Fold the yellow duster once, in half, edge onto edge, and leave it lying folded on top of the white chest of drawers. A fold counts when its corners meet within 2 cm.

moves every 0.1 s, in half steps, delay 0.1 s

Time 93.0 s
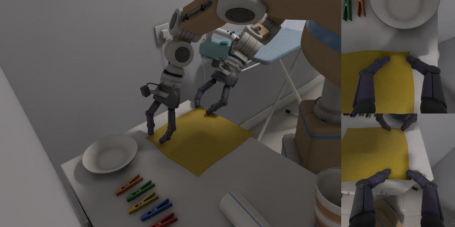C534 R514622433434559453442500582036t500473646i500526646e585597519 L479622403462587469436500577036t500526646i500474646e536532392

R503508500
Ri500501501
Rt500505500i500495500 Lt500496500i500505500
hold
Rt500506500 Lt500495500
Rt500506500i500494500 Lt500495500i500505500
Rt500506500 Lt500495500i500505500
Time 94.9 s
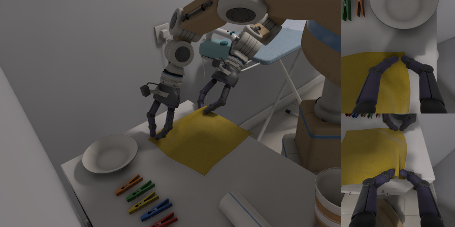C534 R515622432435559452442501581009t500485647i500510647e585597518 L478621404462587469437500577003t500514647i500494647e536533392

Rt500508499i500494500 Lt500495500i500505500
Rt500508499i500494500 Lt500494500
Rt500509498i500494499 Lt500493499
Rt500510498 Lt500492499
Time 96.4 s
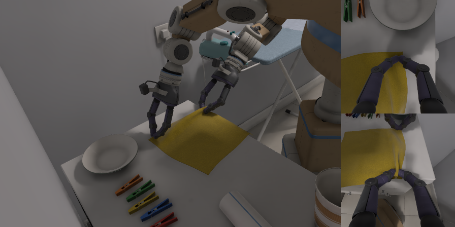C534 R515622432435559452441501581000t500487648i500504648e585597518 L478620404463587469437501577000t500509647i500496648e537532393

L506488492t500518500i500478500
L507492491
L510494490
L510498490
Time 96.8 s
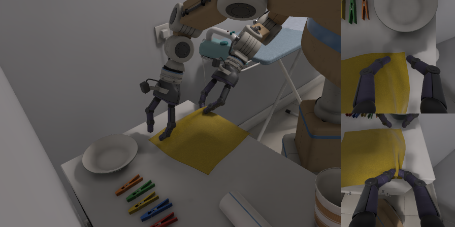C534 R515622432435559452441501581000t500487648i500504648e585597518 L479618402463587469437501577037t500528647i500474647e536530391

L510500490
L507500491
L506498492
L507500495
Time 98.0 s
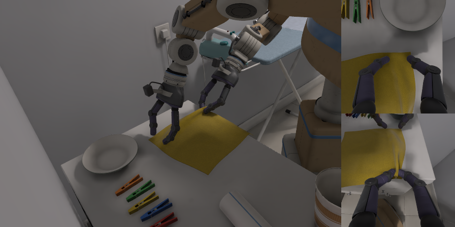C534 R515622432435559452441501581000t500487648i500504648e585597518 L481619400463587469436501577039t500528647i500473647e535529387

hold
hold
hold
L503504500502500501500
L503508500
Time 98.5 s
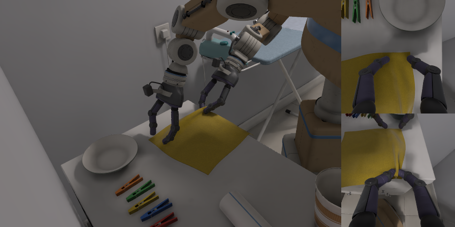C534 R515622432435559452441501581000t500487648i500504648e585597518 L481619400463587469437501577039t500528647i500473647e536529388

L503512500
L501510498
L503506500
hold
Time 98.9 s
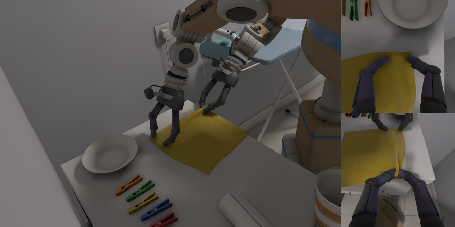C534 R515622432435559452441501581000t500487648i500504648e585597518 L481622400462587469436500577039t500528646i500472647e535531387

Li500499500
hold
Lt500494500i500505500
L503504500500500500500i500505500
hold
Lt500494499i500505500
Lt500494499i500505500
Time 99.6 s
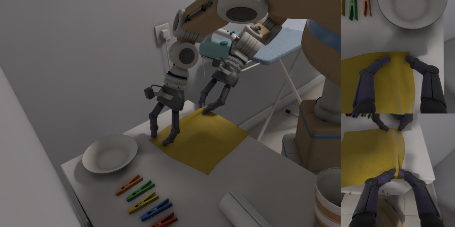C534 R515622432435559452441501581000t500487648i500504648e585597518 L481622400462587469436499577033t500525647i500475647e535531387

Lt500494499i500505500
Lt500495500i500505500
Lt500496500i500505500
Lt500496500
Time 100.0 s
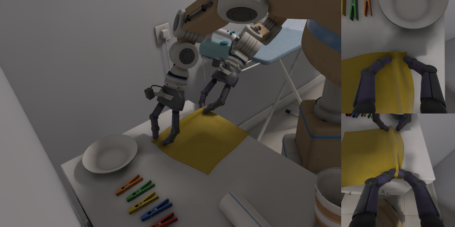C534 R515622432435559452441501581000t500487648i500504648e585597518 L481622400462587469436500577024t500519646i500478647e535531387

Lt500495500i500505500
Li500505500
Lt500495500i500505500
Lt500495500i500505500
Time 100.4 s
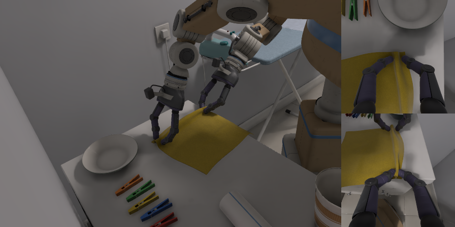C534 R515622432435559452441501581000t500487648i500504648e585597518 L481622400462587469436499577016t500515646i500482647e535531387

Lt500494500i500505500
Lt500494500i500505500
Lt500494499i500505500
Lt500493499i500505500
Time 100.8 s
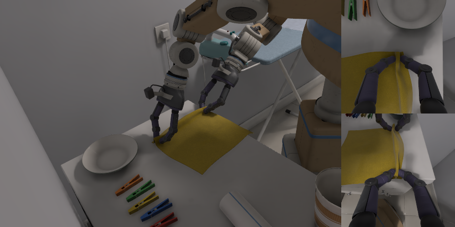C534 R515622432435559452441502581000t500487648i500504648e585597518 L481621401461587470436499577007t500511647i500488647e535531387

L504504495t500493499i500505500
Li500506500
Lt500494499i500506499
Lt500496498i500505498
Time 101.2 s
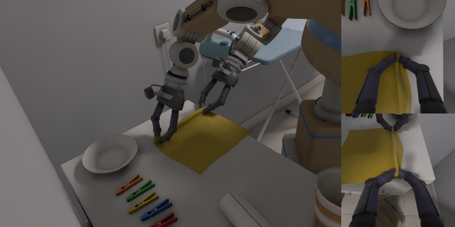C534 R515622432435559452441501581000t500487648i500504648e585597518 L481621400462587469436499577000t500508647i500491648e535531387

Lt500492497i500510496
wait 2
R498494506504502501500 L501488498500500500500
R497476508 L500470500
R496448505500502503500e489492494 L498444503500500503500t500493497i500509496
R498426503496500505500t500508497i500491497e486490489 L495424506501500506500t500494497
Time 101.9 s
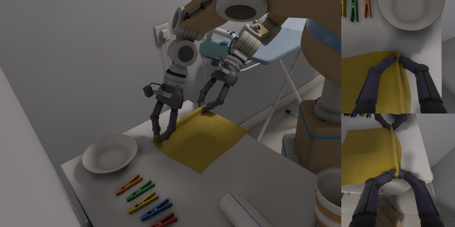C534 R514620433435560453442500582000t500488648i500504648e585597518 L481619400462587469436499577000t500507647i500490648e535529387

R495416506497500508500e486492482 L493416509501500508500
R492414507497500508500i500491496e498502468 L490414513501502508500i500509497
R487410510494502508500t500508497e502504456 L483412515503502510500
R483414512493502509500e497498459 L479414517503500510500
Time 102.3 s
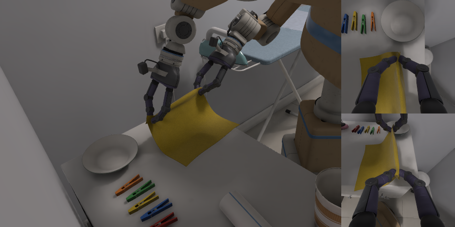C534 R512604434432555452442500582000t500488648i500505648e583597514 L478602403457585471437495578000t500507647i500490648e538518386

R479414514493502512500 L477414520503500512500
R479414514493502512500 L475416521503502512500
R476414517492502514500 L473418525503502512500
R476420514492502514500e474476495 L473424525502502514500
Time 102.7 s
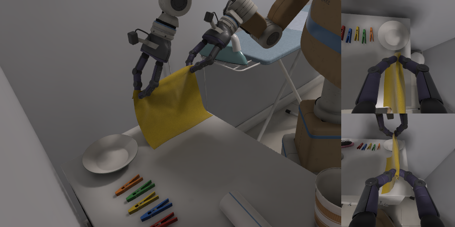C534 R508586437427547450443500582000t500488648i500505648e582595505 L472585407450582473438488578000t500507647i500491648e541510388

R486448504492502514500e482486519 L482450514503500512500
R502484491491502511500 L496482499501500508500
R520522472495500506500 L517520475499502502500
R533548458499500502500 L533546458498500496500
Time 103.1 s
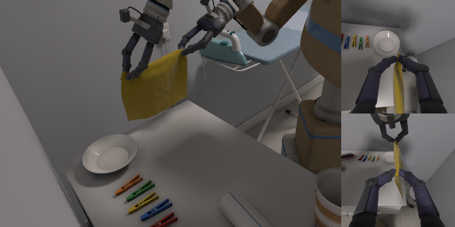C534 R504575437423537448444500583000t500488648i500505648e579593507 L468574409444579474440483578000t500507647i500491648e543507390

R541558451501500498500 L541558448498500493500
R544560448502500497500 L542560444496500492500
R544558448504500495500e488486503 L543560445495500491500
R541556448505500494500e484486488 L543558449497500490500
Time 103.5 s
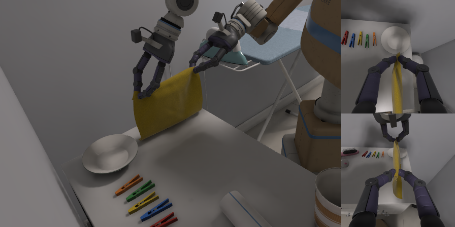C534 R512587427423538448444500583000t500488648i500505648e580594514 L475586399447580473440486579000t500507647i500491648e540508379

R538548456505500491500e489490479 L538548456497498490500
R531538464503500492500e497498475 L530538462498498493500
R524526473502500494500e500500477 L524526473498500496500
R519516482502500497500 L518518484498500496500
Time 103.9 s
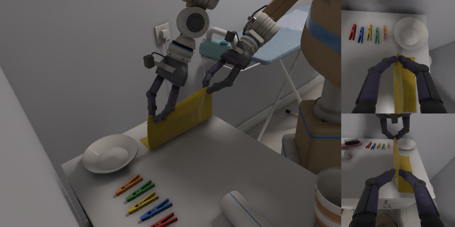C534 R519598418425544450444500583000t500488648i500505648e577591510 L483597389451583471439492579000t500507647i500491648e538511371

R511508493 L511506493
L506500499
R504498501
hold
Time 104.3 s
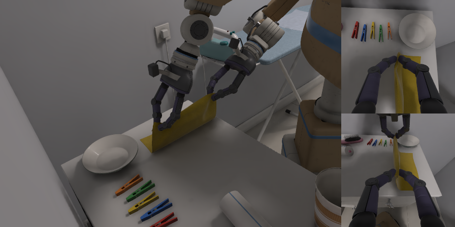C534 R521600415426546451444500583000t500488648i500505648e576591509 L485600387453583470439493579000t500507647i500491648e538512369

hold
hold
hold
R498504506501502498500 L495502509500502500500
R493512512501504496500 L489508517500504497500
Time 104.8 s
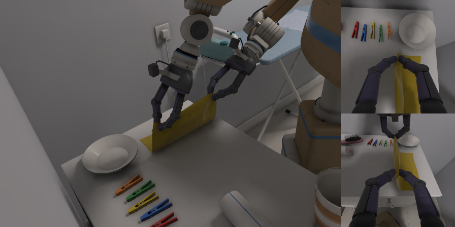C534 R521600415426546451444500583000t500488648i500505648e576591508 L485600387453583471439493579000t500507647i500491648e538512369

R487520520502506494500 L484516523500506497500
R482526526504508495500 L479522529500506497500
R481528531504506495500 L477526535500506497500
R477528535504502495500 L476528540500504497500
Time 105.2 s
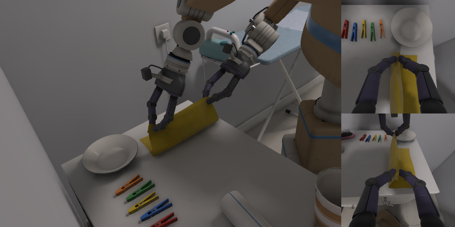C534 R517606419426550455448500586000t500488648i500505648e578592509 L480605392454584472442495581000t500507647i500491648e537516373

R477528538504500495500 L478530541499502494500
R477528538502500494500 L476530540499500494500
R479530537502500494500e514512514 L475530539500500497500
R481532534505500494500e509506512 L479532537500500497500
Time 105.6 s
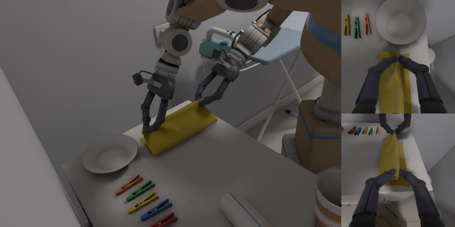C534 R512613427428554457449501586000t500488648i500505648e582596512 L474612401458586472442498582000t500507647i500491648e536524384

R491530518505500494500 L491532521501502498500e500548528
R500530503502500494500 L502530504502504501500e493542492
R506522492504500495500 L507524491
R507514491502500497500 L507516491502502501500
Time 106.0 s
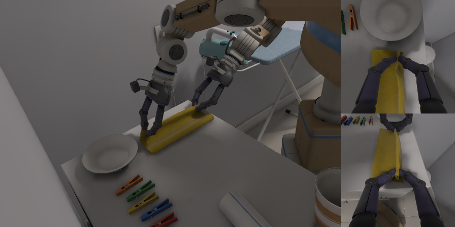C534 R510620431430558458449500586000t500488648i500505648e584597513 L472619404458587473444498583000t500507647i500491648e536533390

L507506495
hold
hold
hold
R503498500
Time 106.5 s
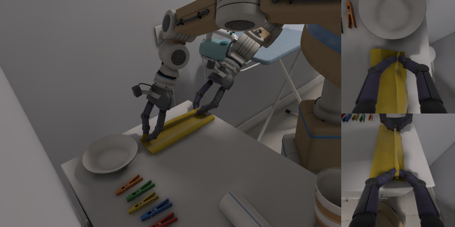C534 R510621429431559458449500586000t500488648i500505648e584597512 L472621403458587474444498583000t500507647i500491648e535535387

hold
L504496498
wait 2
R502496501 Li500508497
R500496503t500504498i500496497 L502496501t500498498i500504497
R499498504t500498498i500505498 L502496504t500505499i500497499
R499498507t500494499i500511499 L501496506t500510499i500492499
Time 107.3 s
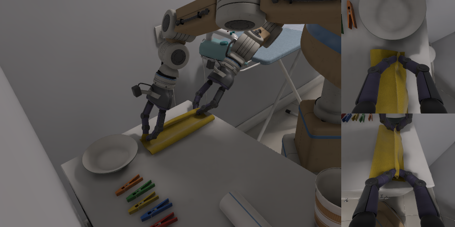C534 R510621430431559458449500586001t500489647i500506648e584597512 L472620403458587474444498583000t500508647i500491647e535535387

R499496507t500493499i500512499 L501496506t500511500i500491500
R499496504i500509500 L501496506t500507500i500494500
R500498503i500504500 L500496503
hold
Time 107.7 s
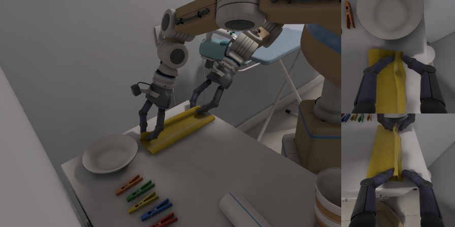C534 R509621431431559458448500586019t500482646i500517647e584597512 L472620405458587474444498583019t500518646i500483647e535535389

hold
hold
R504486501t500499500i500502500 L506486499t500501500i500498500
R506478502 L507476501
R504482501e484486508 L506478499
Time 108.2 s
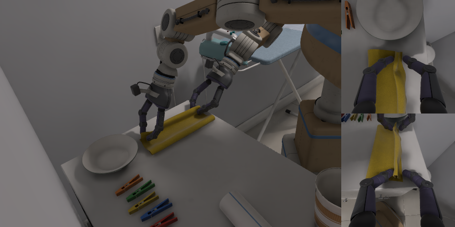C534 R509620431431559458449500586020t500481646i500518647e584598512 L472620405458587474444498583020t500519646i500482647e535535389

Re468474518
Re463468521
R506492502t500490500i500509500e469470516 L504490501t500510500i500491500
R510474503t500481500i500519500e480478509 L510468500t500519500i500481500
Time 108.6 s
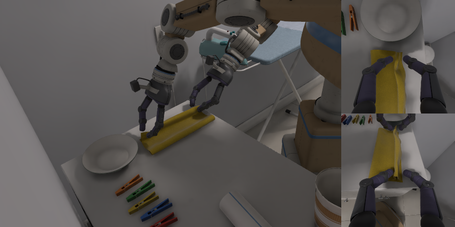C534 R509618431431559459449500586022t500481646i500519647e579593515 L472617405458587474444498583022t500519646i500481647e535533388

R513458506e493494499 L514448501
R517450508e506506489 L519438502
R518448512e512514482 L522436502
R522448515e518520471 L523436503
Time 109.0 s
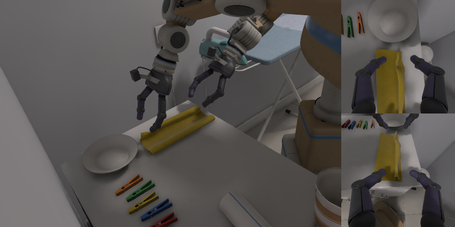C534 R512611432431559458449500586057t500463646i500536647e577591516 L474608405457587474444497583057t500537646i500464647e536526386

R520452516e524524460 L522440505
R518458516e527522453 L520448503e512460504
R516468515e524518450 L519460502e514462508
R513478510e516510457 L516472502e511474509
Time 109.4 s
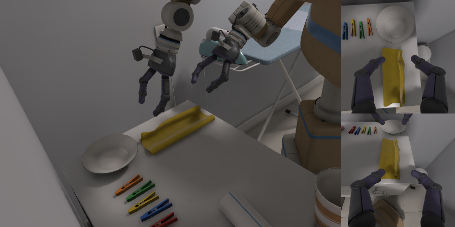C534 R515601436431559458448500586059t500462646i500538647e583596509 L478596406457587474444497583059t500538646i500462647e538517385

R508486506e508504471 L512480501e507486508
R505492504e501500486
R504496501e498498496
Re497498500
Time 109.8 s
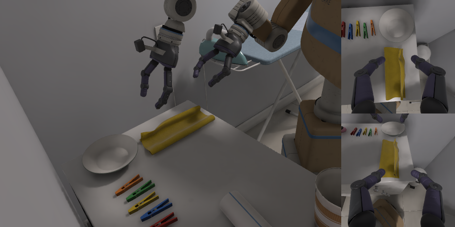C534 R517599437431559458448500586059t500462646i500538647e586598502 L480592406458587474444498583059t500538646i500462647e539513385

hold
hold
hold
R503496502
hold
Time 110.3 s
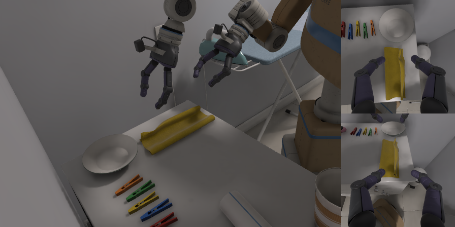C534 R517599437431559458449500586059t500462646i500538647e586598502 L480592406458587474444498583059t500538646i500462647e539513385

hold
R499500494t500503500i500496500 L503504500t500496500i500504500
R493504489500498500500t500512500i500488500 L501512498t500488500i500512500
R487508484i500488500e482486526 L497522498498500499500t500488500i500512500
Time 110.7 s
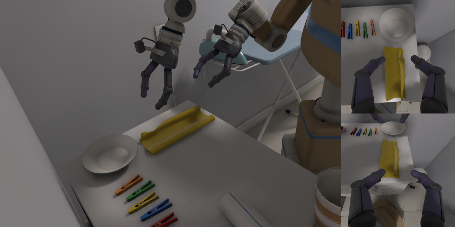C534 R517599436431559459449500586056t500463646i500536647e585598503 L480593406458587474444498583056t500536646i500464647e539513385

R483512479500496500500t500512500i500488500e485488522 L494528495t500488500i500512500
R483516476498496499500t500501500i500498500e485488516 L494532495498498499500t500498500i500502500
R483518476498496499500t500505499i500493498e487490513 L495534496t500495499i500507498
R485522478t500505500i500495500e491492508 L497536498498500499500t500498500i500502500
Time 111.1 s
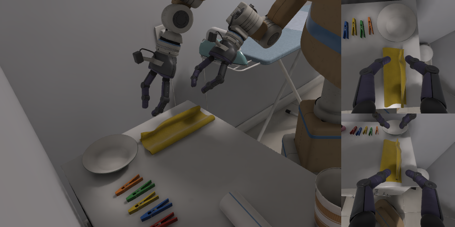C534 R512603432433560457447501585034t500474646i500525647e582595507 L478600405459587472443499582033t500525646i500475647e538517387

R485526480499496502500t500504499i500495499e490492510 L497536498t500496499i500506499
R490528487499494502500t500503501i500498501e492494514 L498536499498500499500t500497501i500503501
R493532492t500502499i500497499e494496513 L501536498t500498500i500503500
R498536496498498499500t500501501i500499501e499498514 L503536500t500496499i500505499
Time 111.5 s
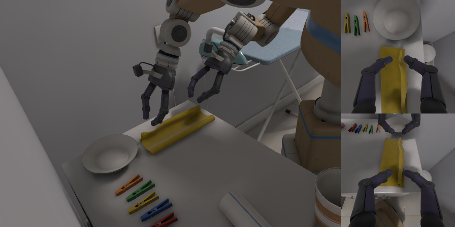C534 R509609428434560455444501583024t500480646i500520646e580594508 L476609405460587471443501582024t500520646i500480646e537523389

R501538498498498499500t500502499i500496499 L503536500500500500500t500499500i500501500
R503536500t500499500i500501500 L503538500t500501500
R502536501t500499500i500501500 L503536500i500498501
R503528500t500499501 L504526501
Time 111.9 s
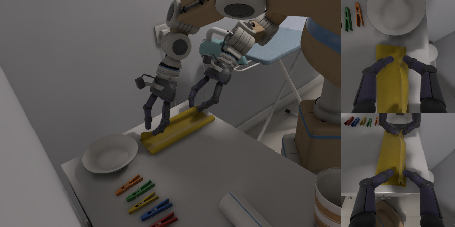C534 R509618427435560454443502582021t500481645i500518646e580594511 L476617404461587471443501582021t500519646i500482646e536529390

R504516501 L504514501
R504510501 L504508498
R503508500 L504506498e497522498
Le498518499
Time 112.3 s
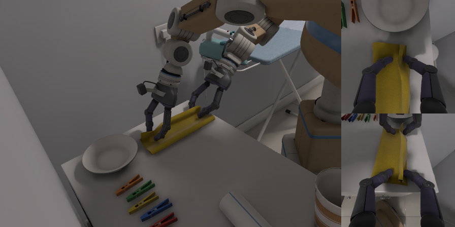C534 R509622427435560453443502582023t500480646i500519646e581595512 L476621405460587471443501582023t500520646i500481647e536532391

L503500500
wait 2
R502500501 Lt500500501
Rt500497500i500503501 L504500498t500503501i500497500
R504500498 L505500497i500496500
